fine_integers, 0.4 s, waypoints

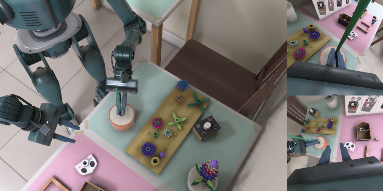R 549 -142 225, 34 51 -79, 63 -75 -21, 30. L 510 42 99, 60 -50 -62, -64 -76 0, 6. Camera 942 -131 1041, -41 26 -88, 56 83 -2
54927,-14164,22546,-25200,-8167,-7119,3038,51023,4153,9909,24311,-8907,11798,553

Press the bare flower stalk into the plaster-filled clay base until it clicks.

54924,-14168,22549,-25200,-8167,-7120,3038,51077,4036,8168,24316,-8918,11803,28
